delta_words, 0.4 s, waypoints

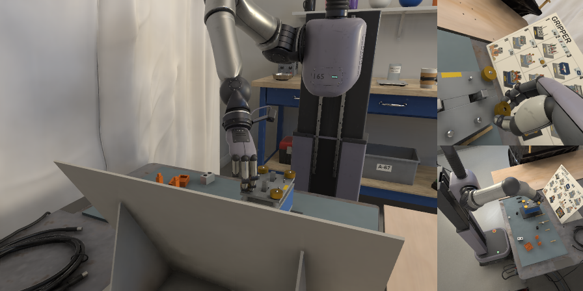R 57 275 594, 0 100 0, 7 0 -100, 17, tips 13 24 105, 21 54 105, 5 53 105, -9 37 47. Base. Camera 1146, 0 31 95, 100 0 0

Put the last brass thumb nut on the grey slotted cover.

R right 2 up 1 away 1 cw 57 close 15t503518495i498491497m501494497r500500500 B500500500
